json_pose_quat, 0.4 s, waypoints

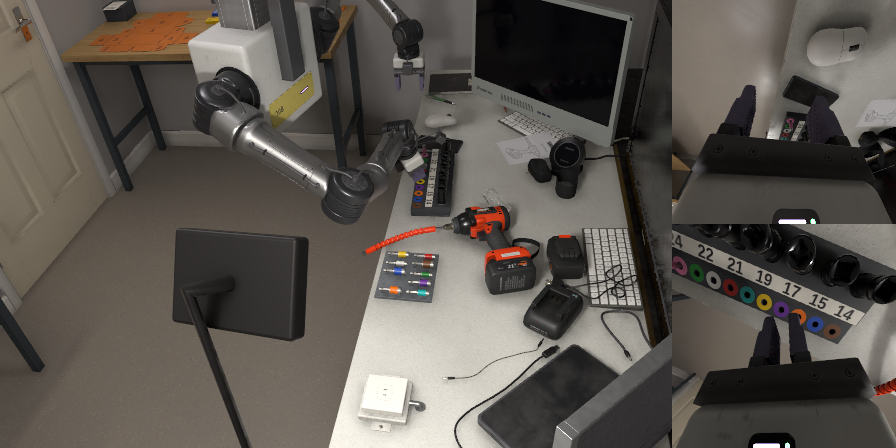R 372 141 87, 13 35 -93, 75 -65 -14, 15. L 199 489 170, 0 0 -100, 95 32 0, 64. Base. Camera 993 -1182 1091, -45 64 -62, 86 49 -12
{"right": {"position": [0.372, 0.141, 0.087], "rotation": [0.137, -0.898, -0.397, -0.130], "gripper": 0.015}, "left": {"position": [0.199, 0.489, 0.170], "rotation": [0.000, 0.585, 0.811, 0.000], "gripper": 0.064}, "base": [0.000, 0.000, 0.000]}

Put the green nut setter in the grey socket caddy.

{"right": {"position": [0.433, 0.022, 0.087], "rotation": [0.071, -0.947, -0.309, 0.051]}}
